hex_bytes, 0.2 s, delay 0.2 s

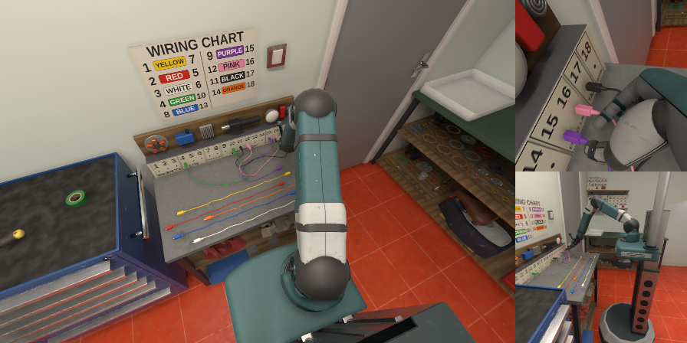R 92 749 761, -60 57 56, 80 41 44, 6, tips 11 33 123, 15 65 126, 7 44 64. Base. Camera 828, 0 80 60, 100 0 0

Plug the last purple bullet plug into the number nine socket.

7977A07AF7F55CA506EC28008008008008008008008008007FE8007FD
